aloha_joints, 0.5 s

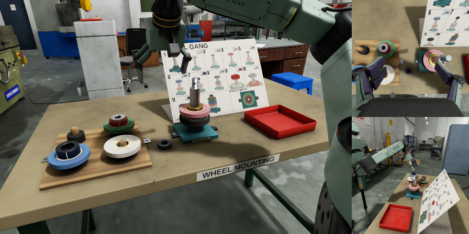R joints 55 112 -63 106 -87 96 -114, 747 13 213, 47 -8 -88, -18 -98 -1, 112. Torso joints 544. Base. Camera 188 247 359, 81 -40 -42, -45 -89 -3
[0.957, 1.961, -1.102, 1.845, -1.515, 1.679, -1.994, 0.93, 0.544, 0.000, 0.000, 0.000]

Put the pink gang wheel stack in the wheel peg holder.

[1.225, 1.841, -1.052, 1.999, -1.683, 1.546, -2.132, 0.93, 0.544, 0.000, 0.000, 0.000]
